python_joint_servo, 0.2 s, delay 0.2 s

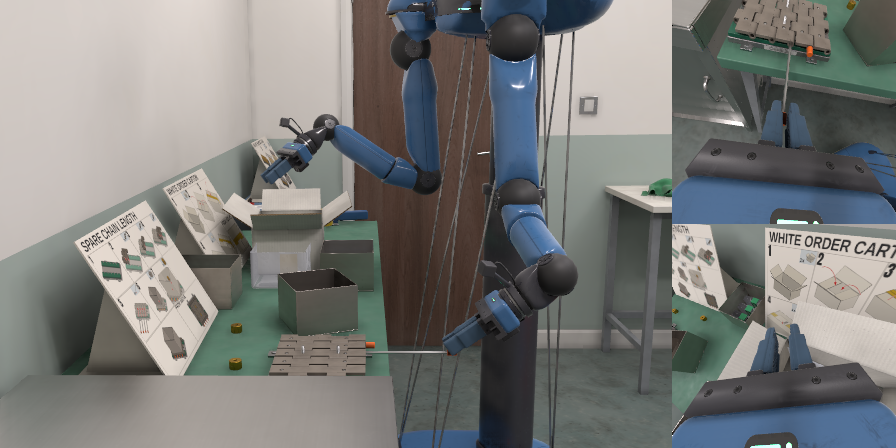R joints 22 -13 138 23 -74 157, 484 -286 267, 82 8 -57, 10 -99 1, 19. L joints 63 11 71 54 -86 83, 430 499 43, 71 -39 -59, -48 -88 0, 11. Torso joints 791. Base. Camera 1147 1506 512, -43 -88 -19, -90 44 -1
right.servo_j([0.377, -0.223, 2.401, 0.401, -1.287, 2.734])
right.gripper.move(0.019)
left.servo_j([1.094, 0.196, 1.232, 0.949, -1.502, 1.441])
left.gripper.move(0.011)
torso.move(0.791)
base.move(0.000, 0.000, 0.000)

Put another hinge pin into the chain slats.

left.servo_j([1.067, 0.193, 1.236, 0.952, -1.478, 1.459])
left.gripper.move(0.000)
